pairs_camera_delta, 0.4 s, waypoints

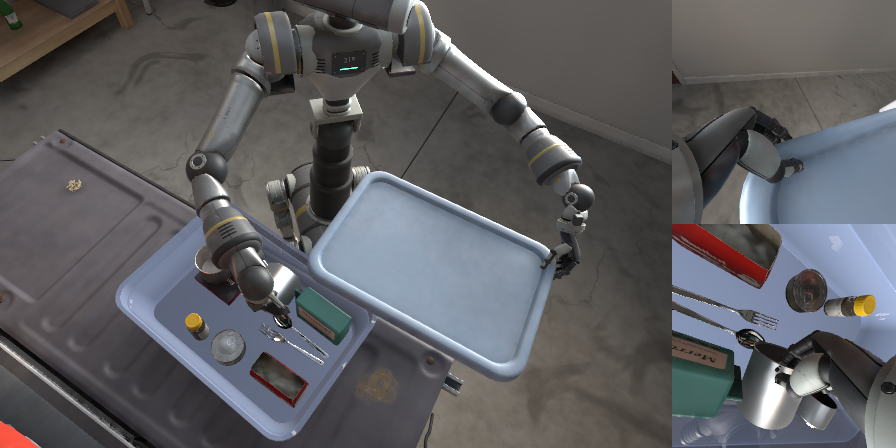R -159 182 1071, 40 -7 91, -72 60 36, 0, tips 11 37 102, 19 48 104, 5 45 105, -9 36 47, -18 35 42. L 570 124 1115, -67 69 27, -73 -68 -9, 23, tips 16 -20 105, 20 -58 106, 3 -53 106, -10 -46 102, -22 -46 91. Camera 1132, 5 -53 -85

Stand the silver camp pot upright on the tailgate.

R: position x=+5 y=+3 z=+0 rotation rx=+0.2 ry=-0.4 rz=+0.3 thumb thumb_x=+10 thumb_y=+30 thumb_z=-20 index index_x=-2 index_y=-18 index_z=-10 middle middle_x=-2 middle_y=-23 middle_z=-18 ring ring_x=+0 ring_y=+0 ring_z=+0 little little_x=+0 little_y=+0 little_z=+0 | L: position x=+0 y=+0 z=+0 rotation rx=+0.0 ry=+1.1 rz=-0.1 grip=-15 thumb thumb_x=-5 thumb_y=-44 thumb_z=-23 index index_x=-3 index_y=+32 index_z=-14 middle middle_x=+1 middle_y=+20 middle_z=-12 ring ring_x=+0 ring_y=+3 ring_z=-2 little little_x=+0 little_y=+0 little_z=+0
